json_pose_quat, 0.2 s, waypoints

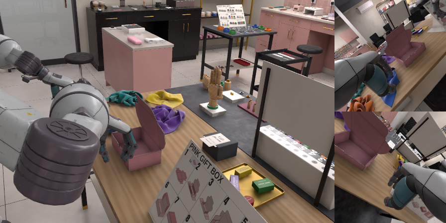R 482 -201 185, -10 -16 -98, 99 -3 -10, 40, tips 22 28 153, 30 88 155, 5 89 155. L 428 278 183, 19 -6 -98, -93 30 -20, 31, tips 21 -32 153, 30 -83 154, 6 -83 154. Base. Camera 223 -1066 794, 42 80 -44, 89 -45 3
{"right": {"position": [0.482, -0.201, 0.185], "rotation": [0.020, 0.712, 0.695, -0.093], "gripper": 0.040, "thumb": [0.022, 0.028, 0.153], "index": [0.030, 0.088, 0.155], "middle": [0.005, 0.089, 0.155]}, "left": {"position": [0.428, 0.278, 0.183], "rotation": [0.062, -0.588, 0.802, -0.080], "gripper": 0.031, "thumb": [0.021, -0.032, 0.153], "index": [0.030, -0.083, 0.154], "middle": [0.006, -0.083, 0.154]}, "base": [0.000, 0.000, 0.000]}

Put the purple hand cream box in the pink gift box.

{"right": {"position": [0.484, -0.219, 0.185], "rotation": [0.029, 0.744, 0.663, -0.082], "index": [0.030, 0.089, 0.154], "middle": [0.005, 0.088, 0.155]}, "left": {"position": [0.428, 0.278, 0.182]}}
